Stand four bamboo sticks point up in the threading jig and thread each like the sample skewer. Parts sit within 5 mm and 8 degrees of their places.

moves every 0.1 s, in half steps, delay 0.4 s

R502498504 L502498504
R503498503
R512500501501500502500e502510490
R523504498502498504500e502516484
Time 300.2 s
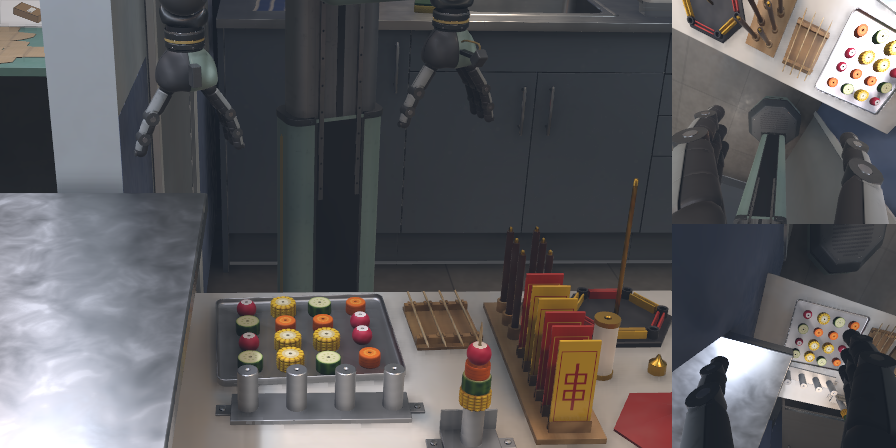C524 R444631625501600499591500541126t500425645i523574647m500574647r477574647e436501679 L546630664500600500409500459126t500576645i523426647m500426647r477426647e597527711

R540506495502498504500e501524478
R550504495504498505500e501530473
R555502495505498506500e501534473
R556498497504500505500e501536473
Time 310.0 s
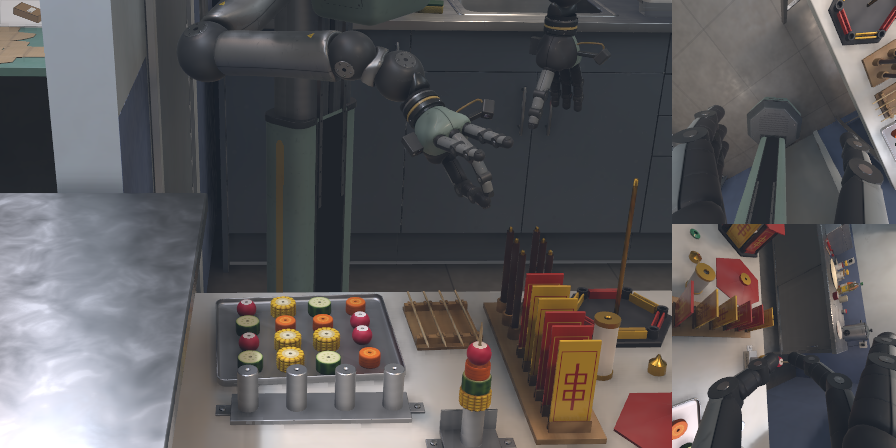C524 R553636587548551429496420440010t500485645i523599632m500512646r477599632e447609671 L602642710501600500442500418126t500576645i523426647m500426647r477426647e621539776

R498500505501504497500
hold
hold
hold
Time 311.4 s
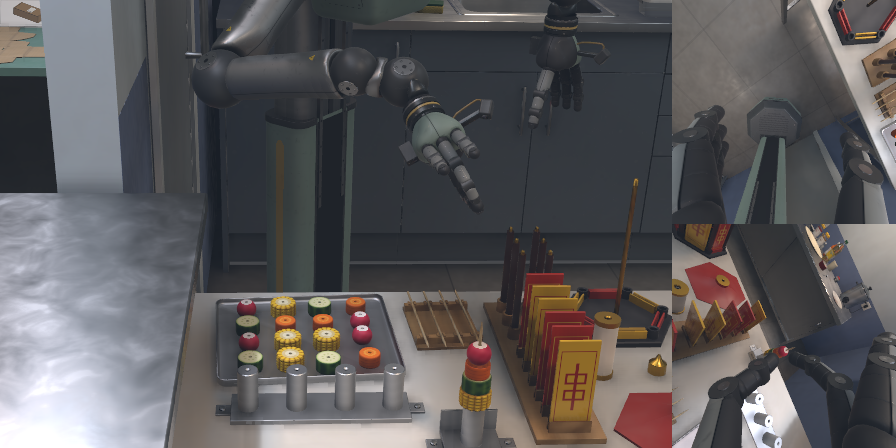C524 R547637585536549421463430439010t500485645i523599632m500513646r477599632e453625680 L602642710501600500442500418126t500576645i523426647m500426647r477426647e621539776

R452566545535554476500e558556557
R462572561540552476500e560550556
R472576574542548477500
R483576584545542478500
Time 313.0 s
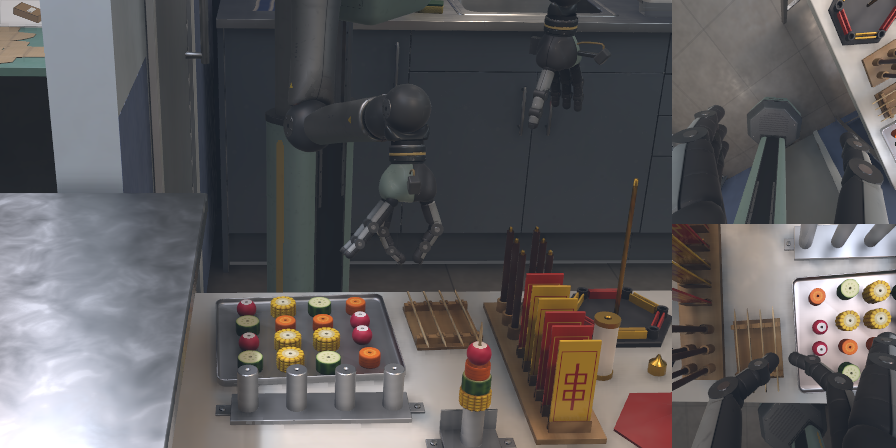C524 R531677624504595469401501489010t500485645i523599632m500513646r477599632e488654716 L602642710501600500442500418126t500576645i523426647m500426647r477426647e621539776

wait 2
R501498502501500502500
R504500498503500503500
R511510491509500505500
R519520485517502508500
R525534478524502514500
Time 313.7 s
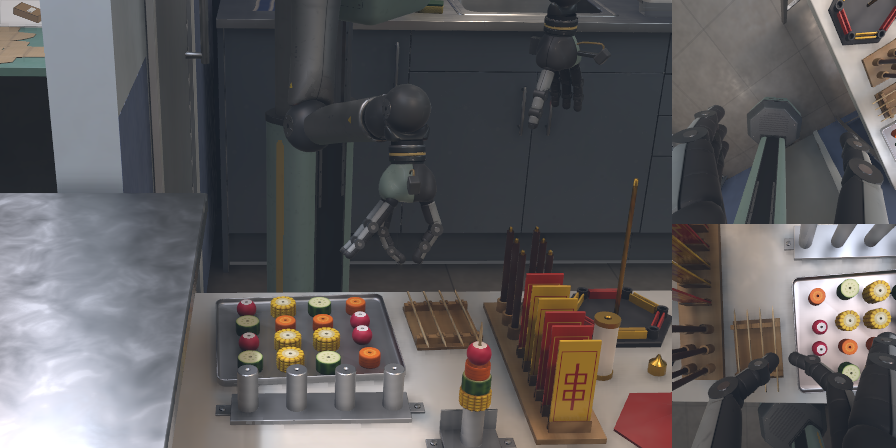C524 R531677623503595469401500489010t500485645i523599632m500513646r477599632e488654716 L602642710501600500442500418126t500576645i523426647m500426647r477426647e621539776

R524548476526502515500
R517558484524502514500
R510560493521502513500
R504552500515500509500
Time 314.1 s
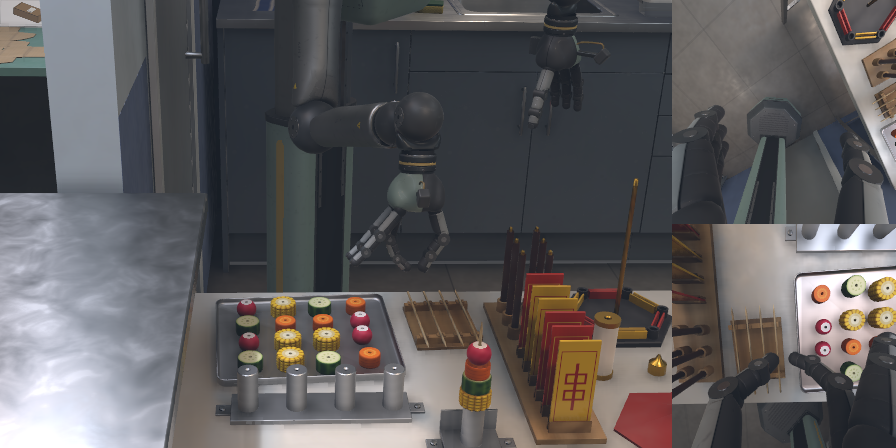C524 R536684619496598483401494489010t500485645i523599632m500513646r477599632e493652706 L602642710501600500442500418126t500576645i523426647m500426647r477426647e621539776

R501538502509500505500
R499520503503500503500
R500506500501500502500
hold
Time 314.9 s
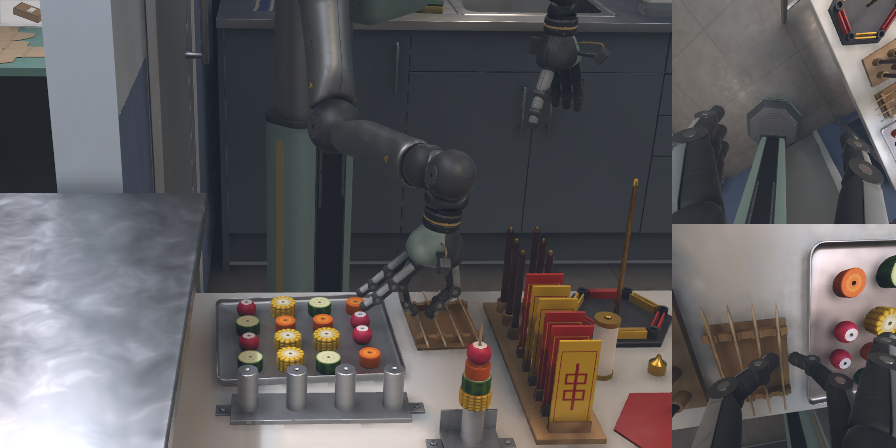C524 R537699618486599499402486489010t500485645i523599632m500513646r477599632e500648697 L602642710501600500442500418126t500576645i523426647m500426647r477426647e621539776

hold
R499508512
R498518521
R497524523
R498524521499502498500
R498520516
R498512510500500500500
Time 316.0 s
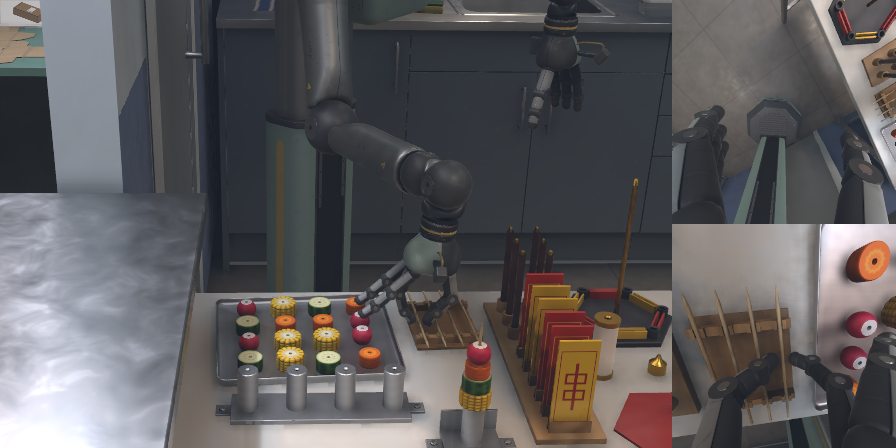C524 R537705622487599499401487490010t500485645i523599632m500513646r477599632e499650701 L602642710501600500442500418126t500576645i523426647m500426647r477426647e621539776

Rt500505500
Rt500505500m500495500
Rt500505500m500495500
Rt500502499m500498499
Rt500503498i500501499m500495497r500502498
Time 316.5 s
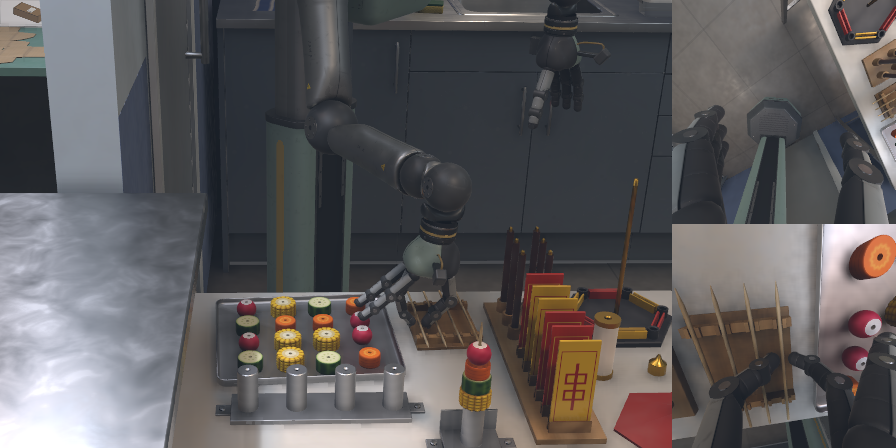C524 R537706622487599499401487489005t500488645i523599632m500511647r477599633e499650701 L602642710501600500442500418126t500576645i523426647m500426647r477426647e621539776

Ri500499500r500500499
Rt500505499i500499501m500494498r500499501
Rt500505499i500499501
hold
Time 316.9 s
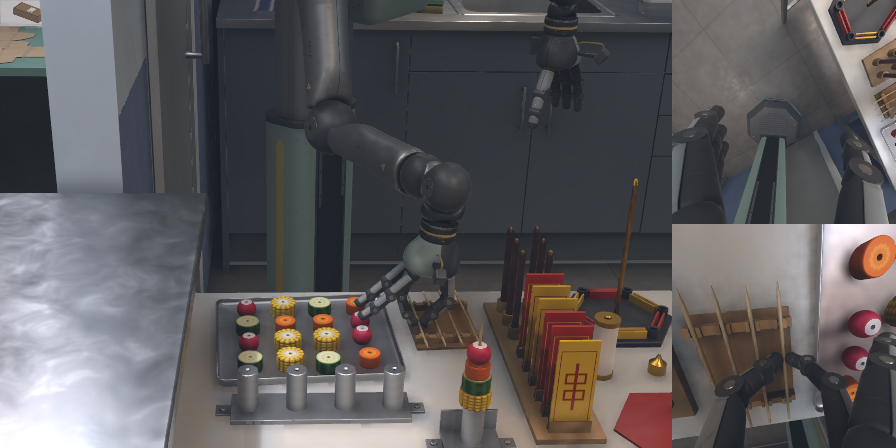C524 R537706622487599499401487489001t500490645i523599632m500508647r477598633e499650701 L602642710501600500442500418126t500576645i523426647m500426647r477426647e621539776

hold
Rt500504498r500499500
R499496503
R499488503497500499500
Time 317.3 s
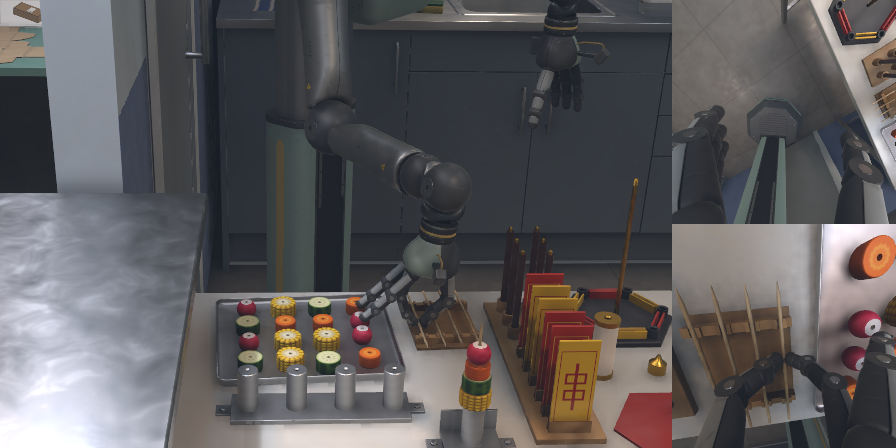C524 R537706622487599499401487489000t500491645i523596635m500508647r477597634e499650701 L602642710501600500442500418126t500576645i523426647m500426647r477426647e621539776

R500478504495498498500r500496503
R499462503488498497500
R497446499480498494500
R493438490470496492500
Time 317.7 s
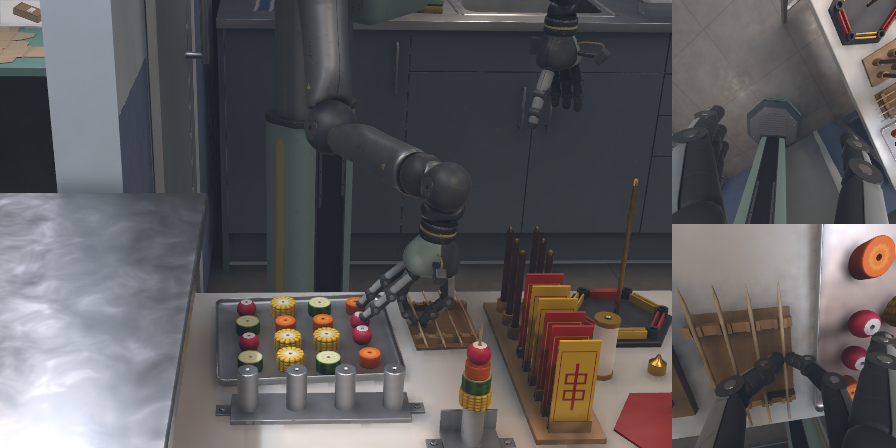C524 R537704622487599498401487489000t500491645i523596635m500508647r477595635e498650702 L602642710501600500442500418126t500576645i523426647m500426647r477426647e621539776

R489438481460496489500
R485442467453496488500
R481452458453496488500
R480456450453496488500
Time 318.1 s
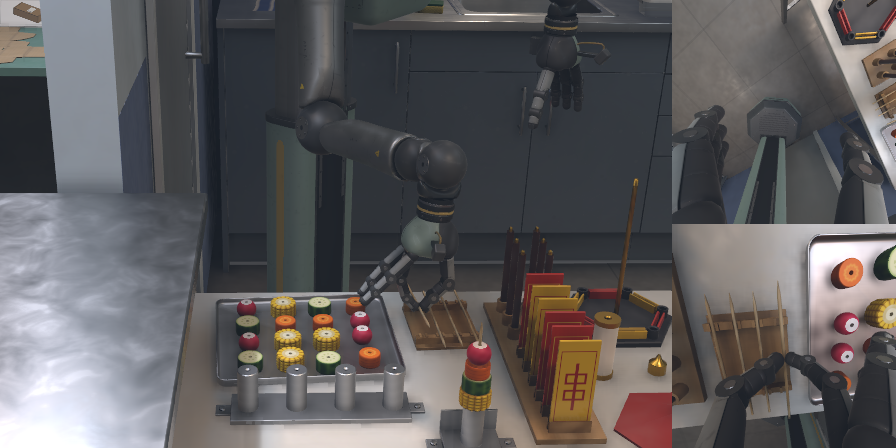C524 R536693620492598479401490489000t500491645i523596635m500508647r477591638e492651705 L602642710500600500442500418126t500576645i523426647m500426647r477426647e621539776

R481460447453494488500e433490508
R479460448451494489500e428484501
R479460448451496489500
R478460446451496489500
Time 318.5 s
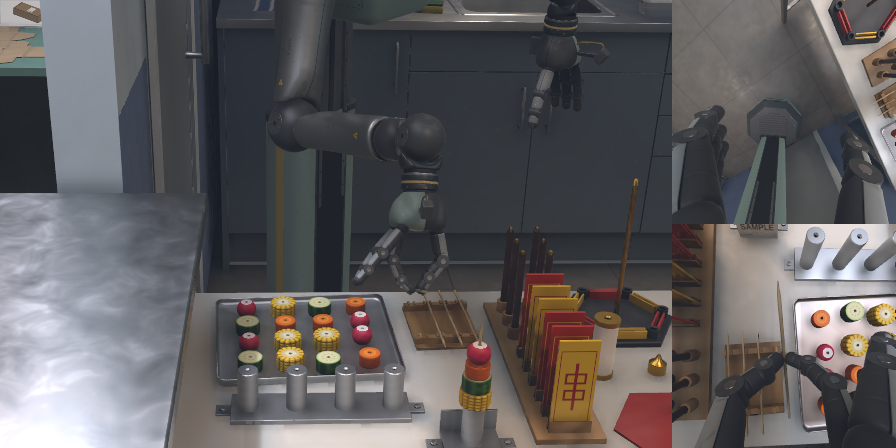C524 R532683609501585447401494489000t500491645i523596635m500508647r477591638e479652710 L602642710501600500442500418126t500576645i523426647m500426647r477426647e621539776

R480460445451496489500
R480462445451496489500
R480462445449496490500e478490495
R479464444451496489500e490492487
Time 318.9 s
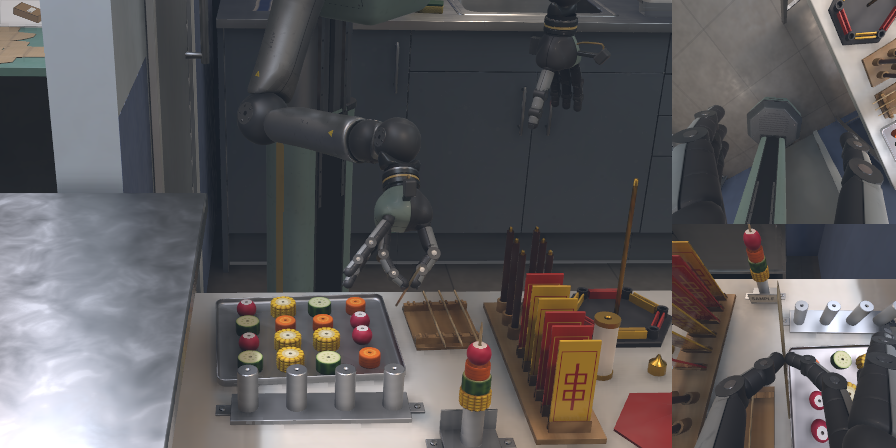C524 R528674596509560420401498487000t500491645i523596635m500508647r477591638e464648710 L602642710501600500442500418126t500576645i523426647m500426647r477426647e621539776

R481464443451496489500e505496482
R487472442458498490500e522500477
R494484443464498494500e534502467
R500494452474498496500
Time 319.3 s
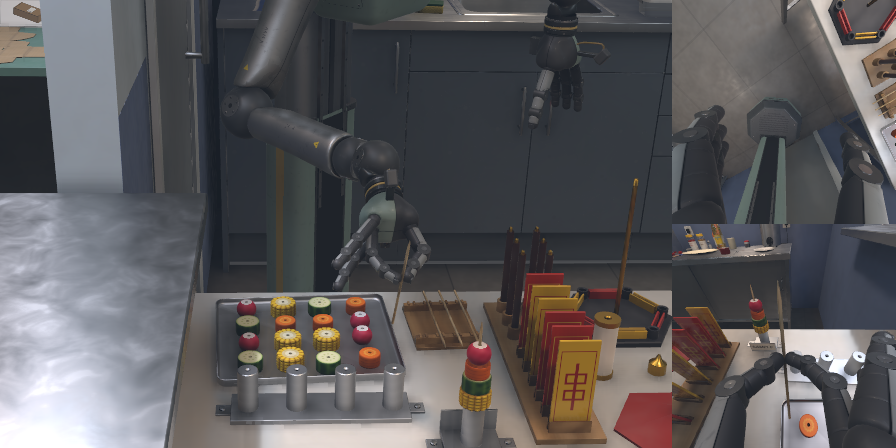C524 R524667584515531406401500484000t500491645i523596635m500508647r477591638e459645708 L602642710501600500442500418126t500576645i523426647m500426647r477426647e621539776

R502500464483500497500
R501500478
R501500493497500499500
R500496500
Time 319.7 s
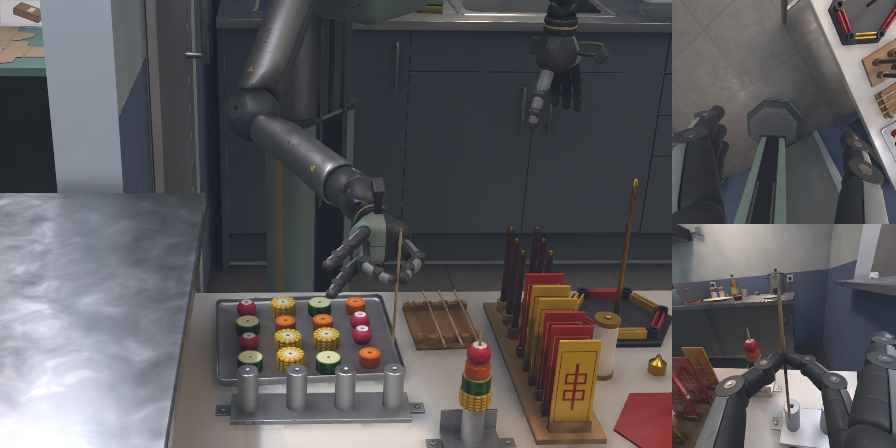C524 R522663571517503402402500483000t500491645i523596635m500508647r477591638e464645703 L602642710501600500442500418126t500576645i523426647m500426647r477426647e621539776

hold
hold
hold
hold
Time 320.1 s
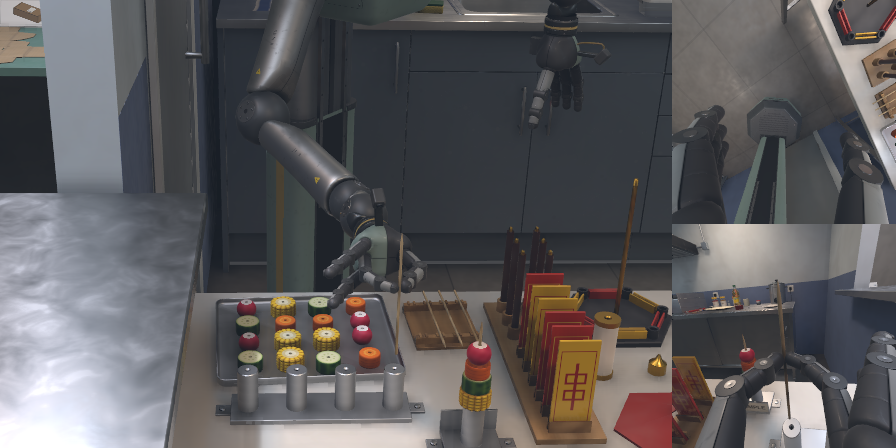C524 R522663568517501401401500483000t500491645i523596635m500508647r477591638e468646700 L602642710501600500442500418126t500576645i523426647m500426647r477426647e621539776

hold
R499504503
R499510503
R499514503
R499514503
R499512503
R499510503
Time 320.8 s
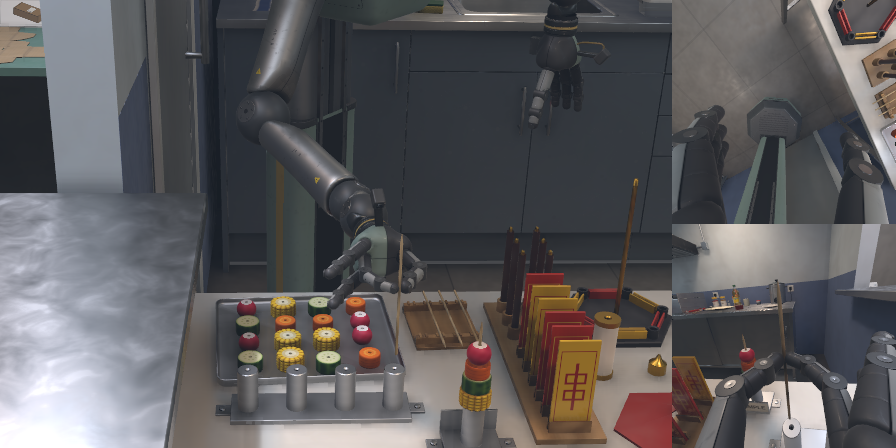C524 R522664568517501401401500483000t500491645i523596635m500508647r477591638e468646700 L602642710501600500442500418126t500576645i523426647m500426647r477426647e621539776

R501508502t500503499m500493497
R499508503
R499512503
R500520504
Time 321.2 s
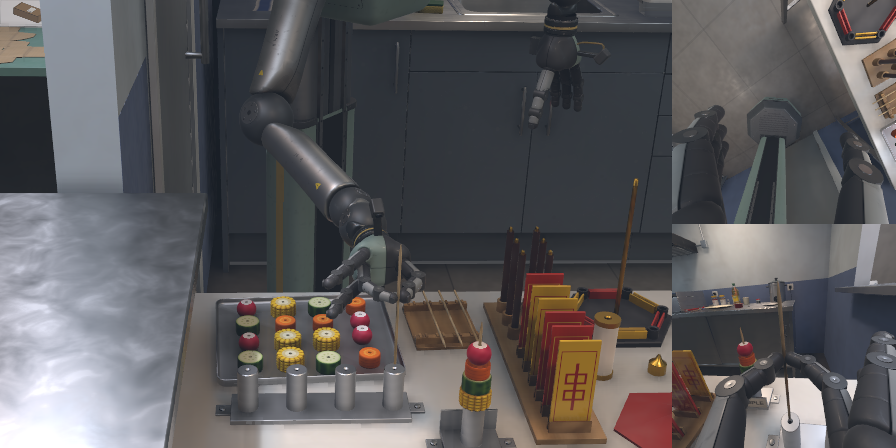C524 R522668568517501401401500483000t500491645i523596635m500508647r477591638e470646701 L602642710501600500442500418126t500576645i523426647m500426647r477426647e621539776

R500530504
R499540503
R501544502
R501544502
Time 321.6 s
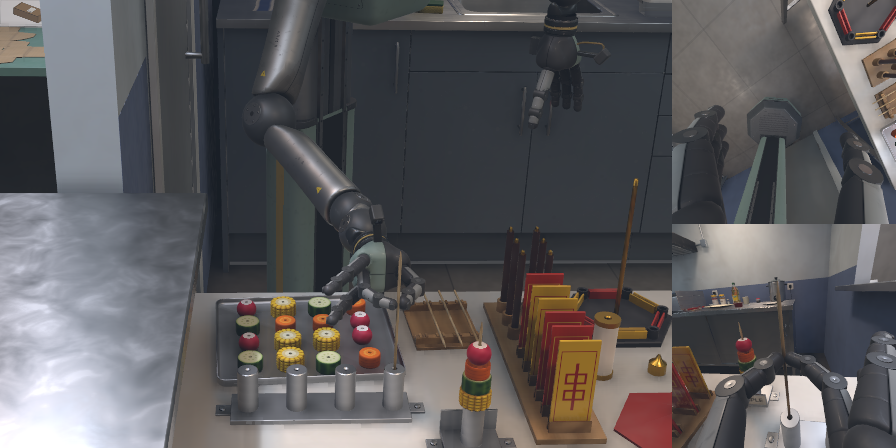C524 R522671568517501401401500483000t500491645i523596635m500508647r477591638e471647701 L602642710501600500442500418126t500576645i523426647m500426647r477426647e621539776

R499530503
R500518504
R499506503
hold
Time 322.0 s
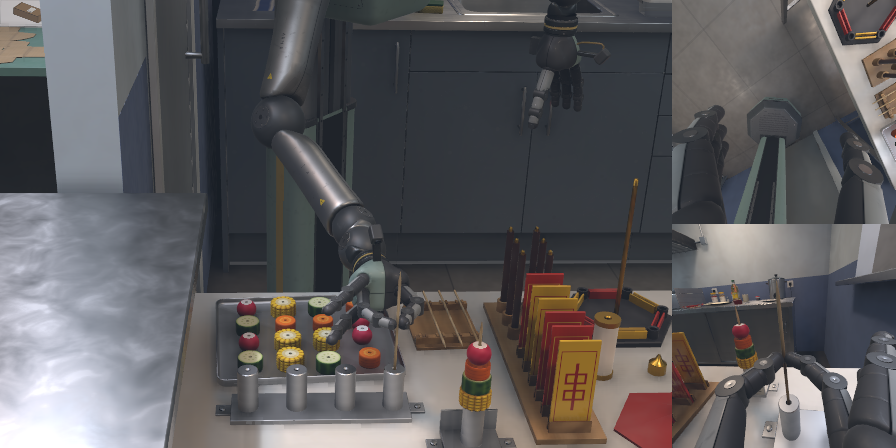C524 R522681568517501401401500483000t500491645i523596635m500508647r477591638e477648700 L602642710501600500442500418126t500576645i523426647m500426647r477426647e621539776

hold
hold
hold
Rt500503499m500495498
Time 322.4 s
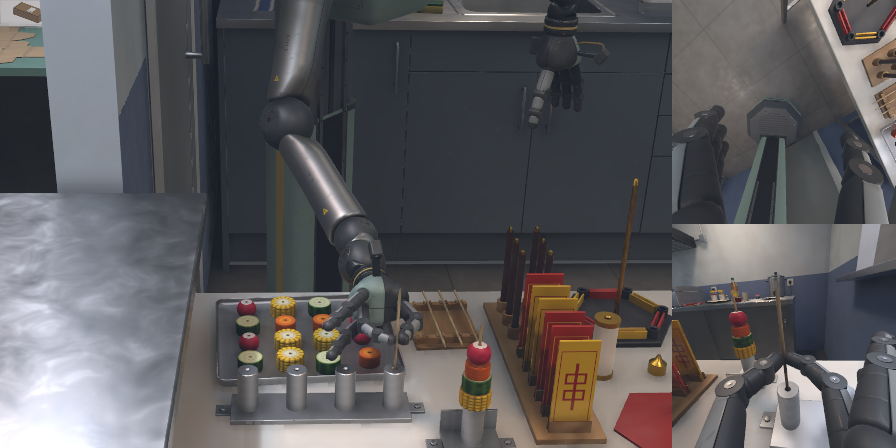C524 R522684568517501402401500483000t500491645i523596635m500508647r477591638e479648700 L602642710501600500442500418126t500576645i523426647m500426647r477426647e621539776

Rt500501500m500498500
Rt500499500m500501500
hold
R500494504t500499500
R499490507503502501500t500499500m500501500e492496497
R496480515508502503500t500497500m500503500
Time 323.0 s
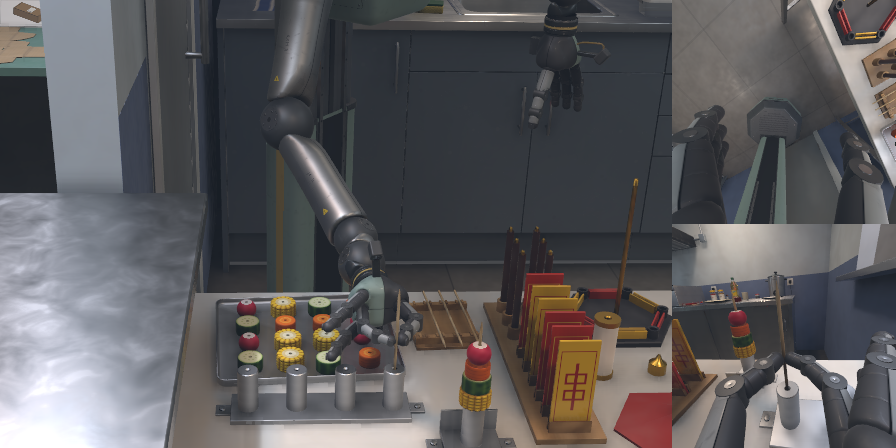C524 R522684568517501402401500483001t500490646i523596635m500509647r477591638e479648700 L602642710501600500442500418126t500576645i523426647m500426647r477426647e621539776

R495468524514500502500t500493500i500502498m500506500r500504497
R493452538523500503500t500494499i500504497r500507495
R492436552531502506500i500504496r500509493
R494434560536502506500r500507494
